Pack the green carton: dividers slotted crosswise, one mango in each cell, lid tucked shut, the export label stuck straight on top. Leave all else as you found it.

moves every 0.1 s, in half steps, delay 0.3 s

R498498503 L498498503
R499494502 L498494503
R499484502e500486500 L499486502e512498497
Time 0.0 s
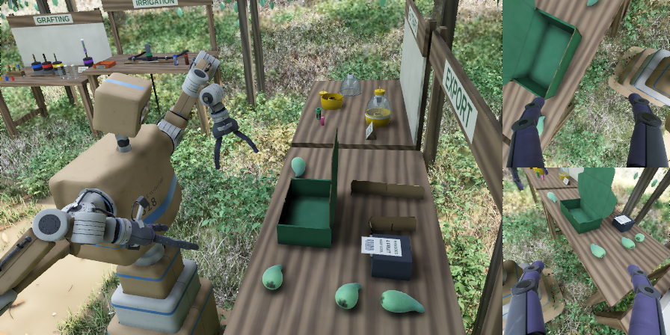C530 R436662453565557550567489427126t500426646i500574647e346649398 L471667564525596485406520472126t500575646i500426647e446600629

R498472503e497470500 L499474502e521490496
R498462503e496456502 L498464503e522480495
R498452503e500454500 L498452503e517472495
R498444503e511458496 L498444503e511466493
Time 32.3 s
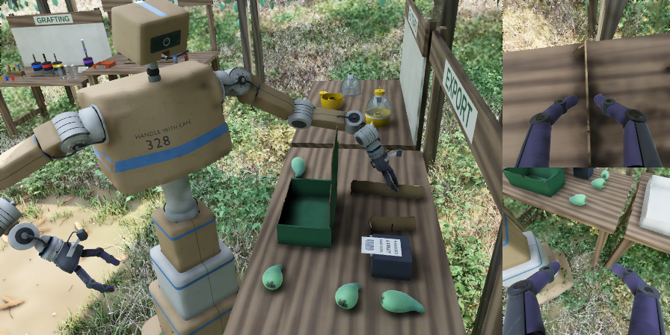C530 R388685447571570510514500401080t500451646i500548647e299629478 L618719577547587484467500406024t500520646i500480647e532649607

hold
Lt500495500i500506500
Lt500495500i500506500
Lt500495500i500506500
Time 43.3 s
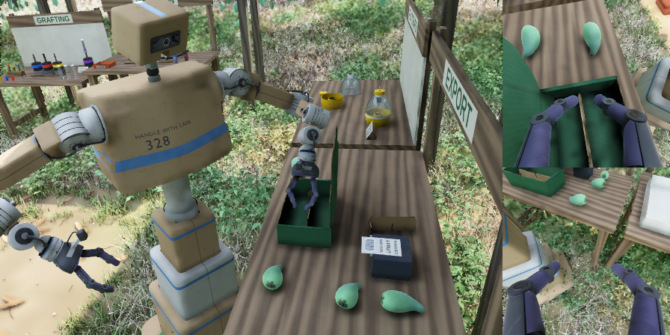C530 R388685447571570510514500401080t500451646i500548647e299629478 L521694522477581446409502541024t500520646i500480647e534643613

L493420415500518500500e532444392
L511412419501518498500e529422396
L524410427502518497500e522412402
L541406438505518497500e513398410
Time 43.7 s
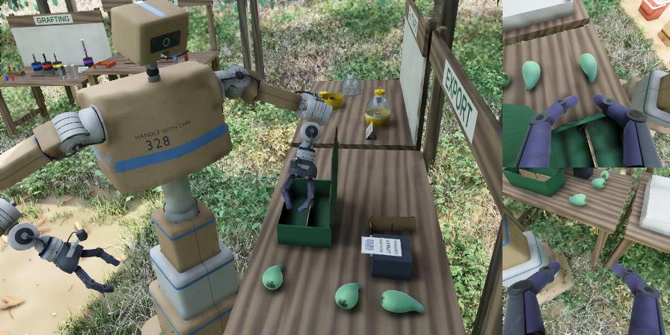C530 R388685447571570510514500401080t500451646i500548647e299629478 L517680504469580448415501552024t500520646i500480647e542635592

L555408447507518495500e503384413
L575416457509516492500e490376416
L586434469507514491500e473380422
L595464484507508491500e463404425
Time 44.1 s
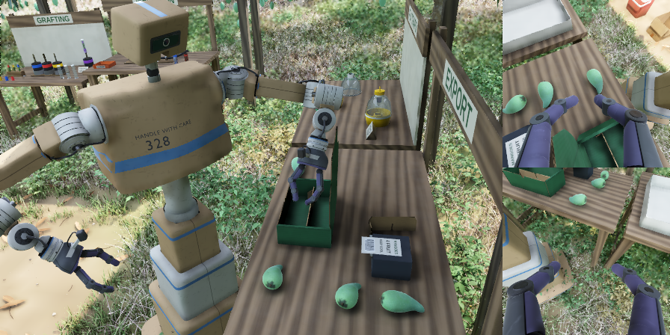C530 R388685447571570510514500401080t500451646i500548647e299629478 L524663491464582456422500563024t500520646i500480647e545615573

L601494496506502492500e453430421
L596532508505496494500e463472434
L592560517502492494500e478510457
L577586525501490496500e495544478
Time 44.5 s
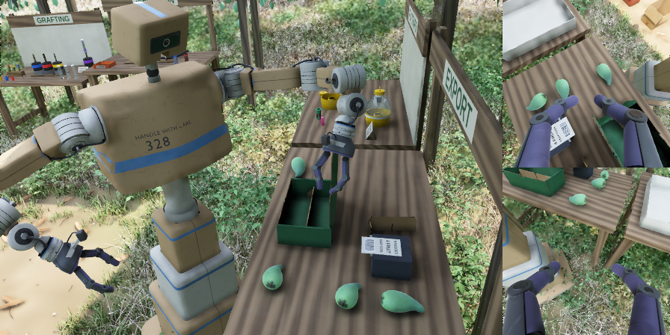C530 R388685447571569510514500401080t500451646i500548647e299629478 L542655486465586463427500569024t500520646i500480647e538595558

L566598530500488497500e500564487
L555600531498486499500
L549600529500486500500
L540588527500486500500
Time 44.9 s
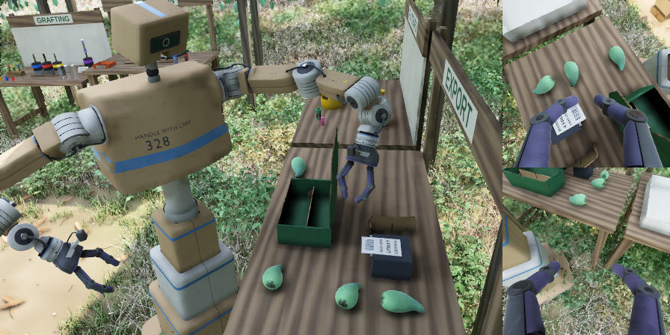C530 R388685447571569510514500401080t500451646i500548647e299629478 L559670490469587462423501564024t500520646i500480647e536600552

L529570521500490500500
L516542515
hold
L499502504498498499500
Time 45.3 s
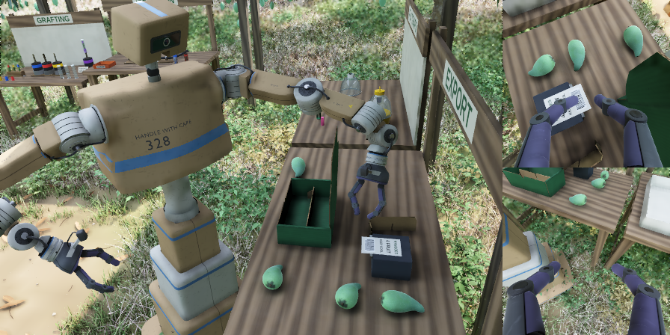C530 R388685447571570510514500401080t500451646i500548647e299629478 L568688494472587459418501557024t500520646i500480647e535614551

L498498503
hold
hold
hold
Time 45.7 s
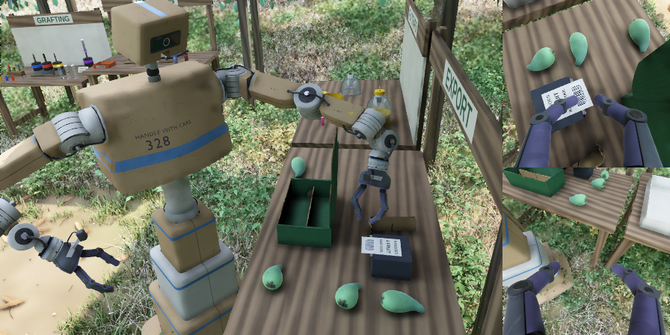C530 R388685447571569510514500401080t500451646i500548647e299629478 L569690495473587459418501557024t500520646i500480647e535616551

hold
L495498506
hold
L498496506
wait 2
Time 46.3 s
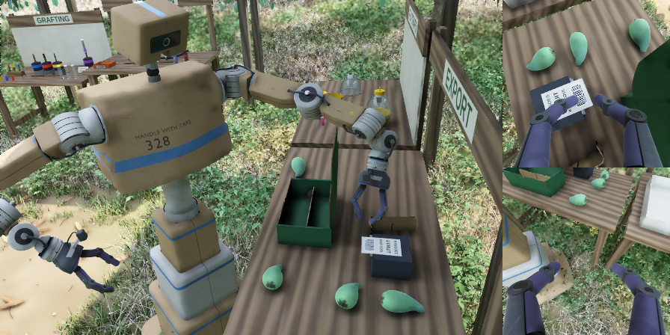C530 R388685447571569510514500401080t500451646i500548647e299629478 L569690495473587459418501557024t500520646i500480647e535615552

B500502497
B500510486
B500523470
B501535453
L504500508 B502544440
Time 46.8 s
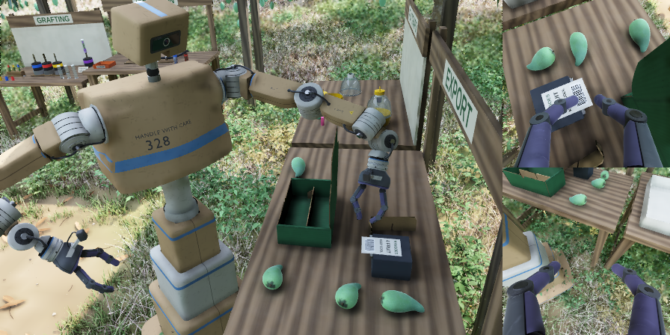C530 R388685447571569509513500401080t500451646i500548647e299629480 L569690494473587459418501557024t500520646i500480647e536615551

B502550432
B502551432
B502547437
B501539447
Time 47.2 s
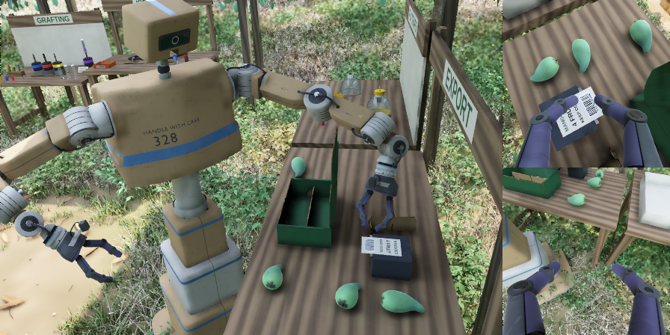C530 R386685461572570499499500400080t500451646i500548647e303629509 L571690482467587463427501568024t500520646i500480647e548616541

B501528462
B500514481
hold
hold
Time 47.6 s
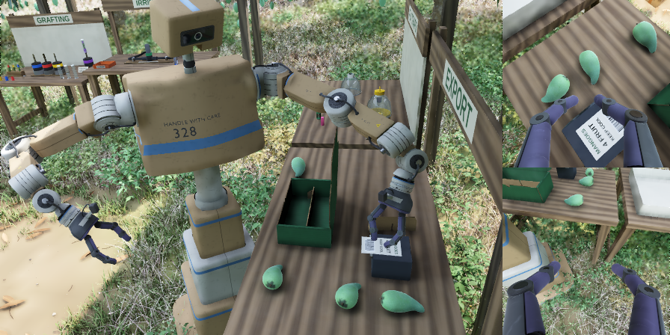C530 R386685476571570487482500402080t500451646i500548647e311629535 L572690466461587469439501579024t500520646i500480647e558615529

hold
hold
hold
hold
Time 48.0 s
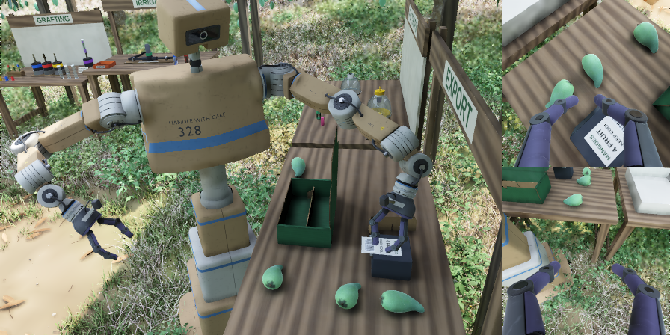C530 R385685478571569486480500402080t500451646i500548647e311629537 L571690463461587470441501581024t500520646i500480647e559615528

hold
hold
L509498530501508498500
L520500559504518495500
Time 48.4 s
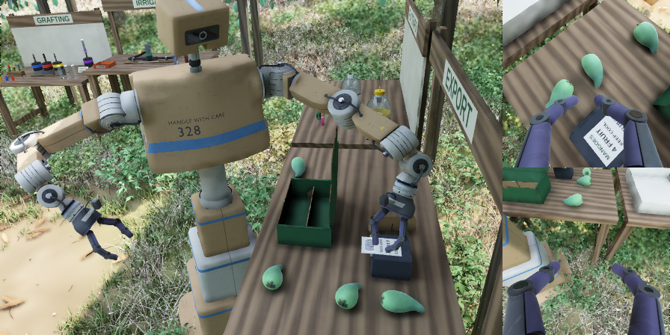C530 R386685478570570486480500402080t500451646i500548647e311629536 L572690464461587470441501580024t500520646i500480647e559615528

L531500586505528491500
L536500603506536489500
L538500612506538489500
L538498612506538489500
L540498614506538489500
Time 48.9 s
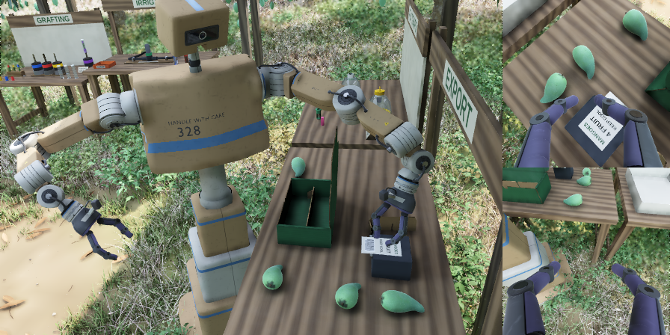C530 R386685478571569486480500402080t500451646i500548647e311629536 L577691476461589477453502588024t500520646i500480647e567611535

L541502612506538489500
L538512610503536492500
L536522608504534495500
L532536605502530497500e522518543
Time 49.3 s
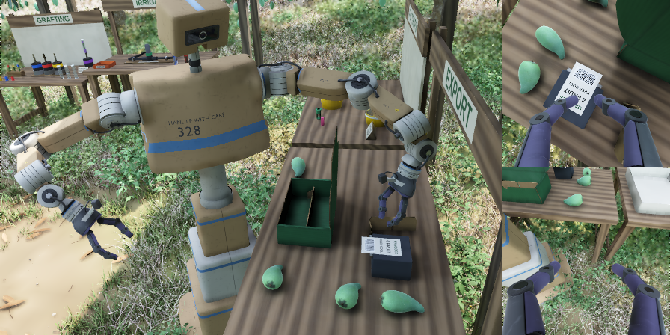C530 R386685478570569486480500402080t500451646i500548647e311629536 L585691498464593490478501598024t500520646i500480647e577605547

L526544595501528498500
L516542569500526500500
L506534543502522501500
L501520518502514501500
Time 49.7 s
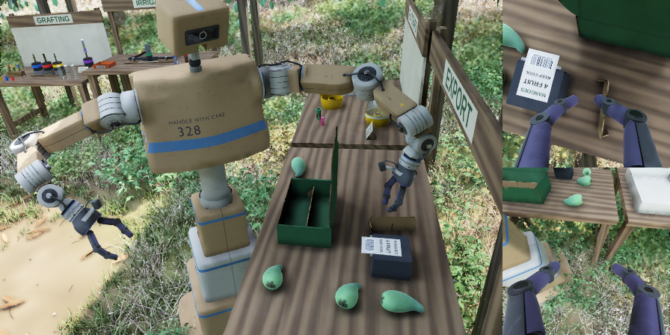C530 R386685478570569486480500402080t500451646i500548647e311629536 L593697520466594500501501600024t500520646i500480647e582607558

hold
L498498503
hold
hold
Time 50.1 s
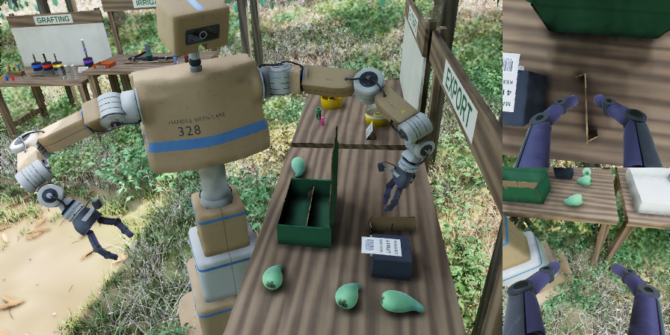C530 R386685478570570486480500402080t500451646i500548647e311629536 L594704528466594505514500599024t500520646i500480647e582610558

hold
hold
L498498499
hold
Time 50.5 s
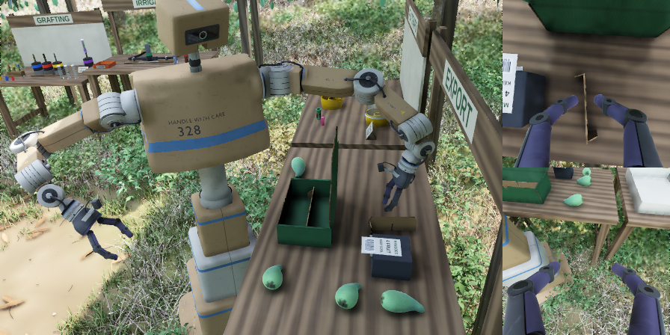C530 R386685478570570486480500402080t500451646i500548647e311629536 L594704528466594505514500599024t500520646i500480647e582610558

hold
L499496502
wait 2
L493518502
L488540503
L485550503
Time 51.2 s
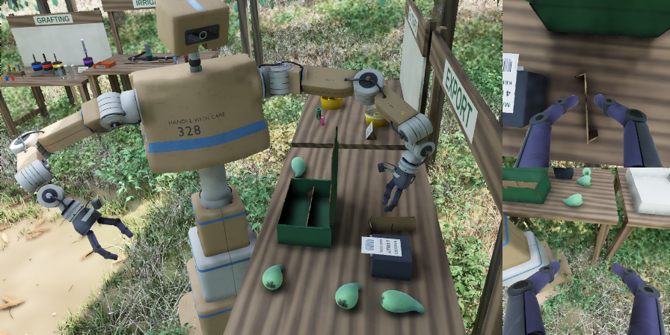C530 R386685478570570486480500402080t500451646i500548647e311629536 L594704527466594505514500599024t500520646i500480647e582610557

L486548502
L489544501
L490538503
L495522503
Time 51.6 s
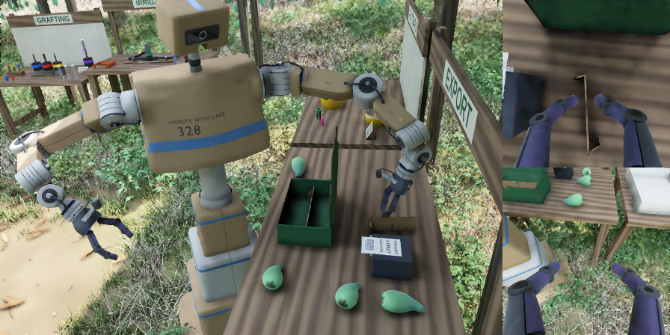C530 R386685478570570486480500402080t500451646i500548647e311629536 L592712527465594505514500599024t500520646i500480647e581616556

hold
hold
hold
Lt500496500i500505500
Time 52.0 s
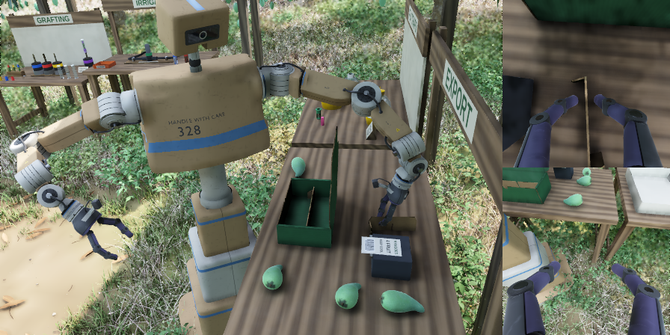C530 R386685478570570486480500402080t500451646i500548647e311629536 L591719527466594505514500599024t500520646i500480647e580620556

hold
Lt500496500i500506500
Lt500496500i500506500
Lt500496500i500506500
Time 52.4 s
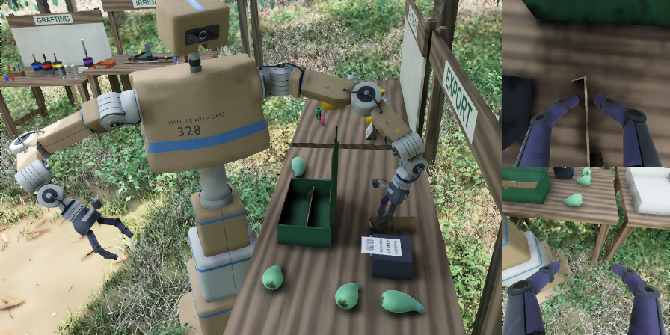C530 R386685478570570486480500402080t500451646i500548647e311629536 L591719527466594505514500599018t500518646i500483647e580619556

Lt500496500i500506500
Lt500496500i500506499
Lt500496500i500506499
Lt500496500i500505500
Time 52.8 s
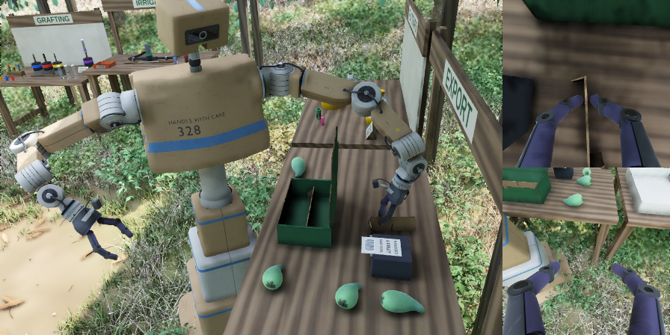C530 R386685478570570486480500402080t500451646i500548647e311629536 L591719527466594505514500599007t500513646i500490647e580619556

Lt500499500i500501500
Lt500497498i500505497
Lt500494497i500510495
Lt500492496i500512494
hold
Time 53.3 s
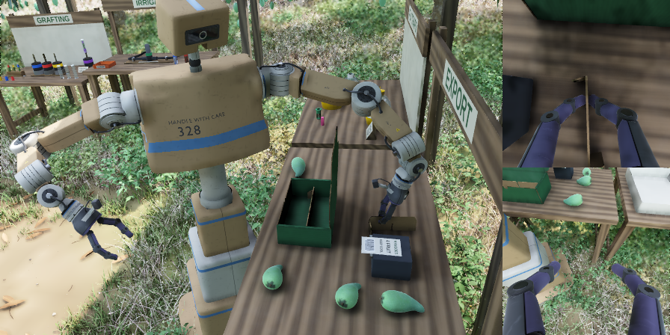C530 R386685478570570486480500402080t500451646i500548647e311629536 L591718527466594505514500599001t500510646i500493647e580619556

Lt500492497
hold
hold
L497476500500498500500i500512495
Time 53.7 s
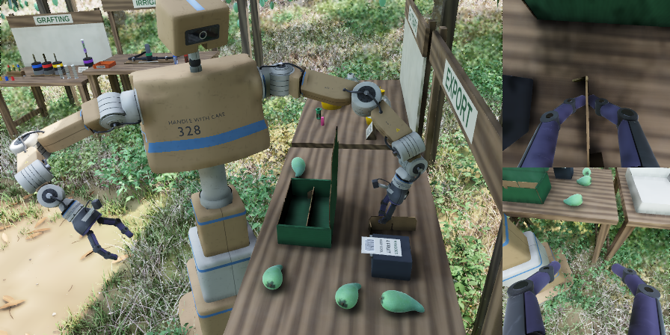C530 R386685478570570486480500402080t500451646i500548647e311629536 L591719527466594505514500599000t500509645i500494646e580619556

L494454495500496503500
L480434477501494506500
L467428458501494508500
L455424441501494508500
L449426436501494506500
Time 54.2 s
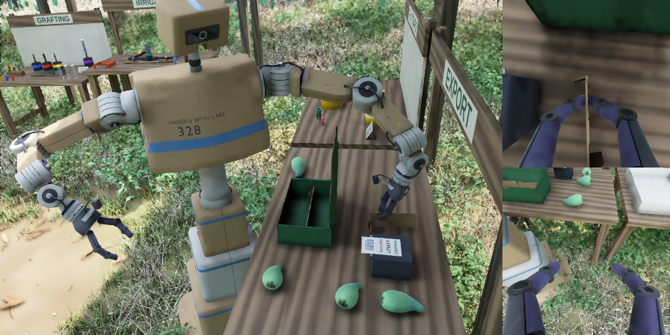C530 R386685478570570486480500402080t500451646i500548647e311629536 L589711526464593504511500599000t500509646i500494646e581615557

L444428430501494506500
L442432428
L439440426500496503500
L436446423500494503500e467472448
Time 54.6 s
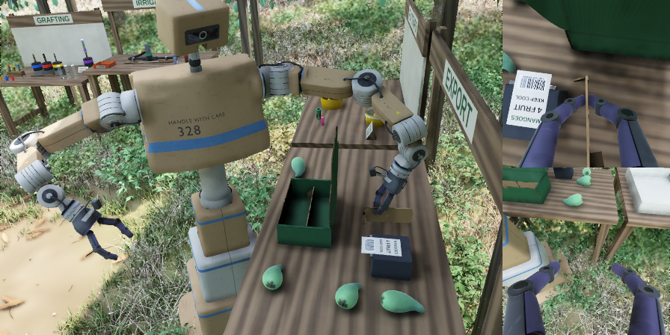C530 R386685478570570486480500402080t500451646i500548647e311629536 L580696512460592503507500600000t500509646i500494646e579608552

L433454421500494500500
L431462422
L425472425500496497500
L418480427500494497500
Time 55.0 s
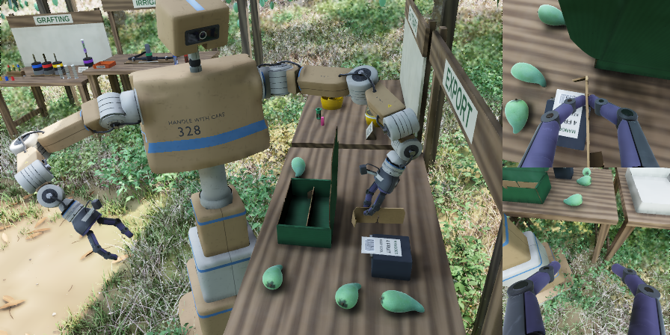C530 R386685478570570486480500402080t500451646i500548647e311629536 L567685496459591502504500600000t500509646i500494646e573602542

L411488439498494496500e460496463
L402492450497494498500e470498474
L397494472498494499500e486498486
L392496491499492502500
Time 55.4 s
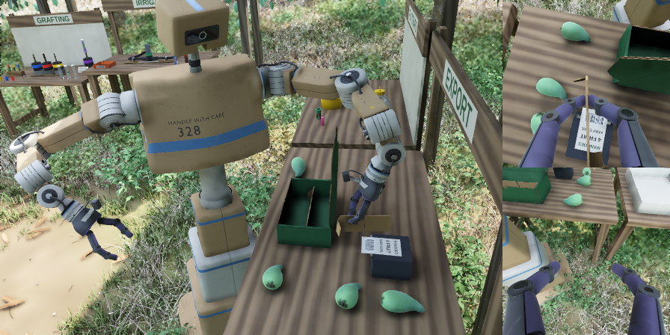C530 R386685478570570486480500402080t500451646i500548647e311629536 L550681480461592501500499600000t500509646i500494646e563601531

L392498511499492504500
L393494525499492504500
L396494535499492504500
L402494537498492506500
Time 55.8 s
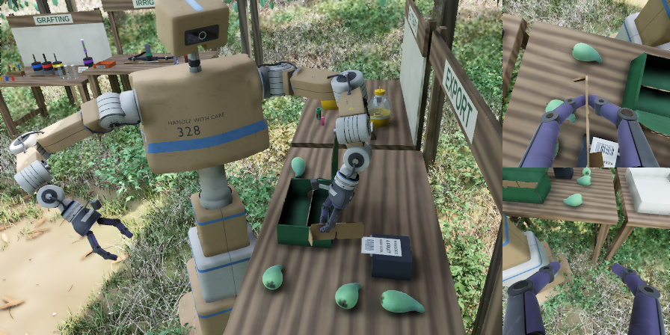C530 R386685478571569486480500402080t500451646i500548647e311629536 L528681476461592498495500600000t500509646i500494646e562602530

L417496536499494507500
L439496528501494506500
L468498518
hold
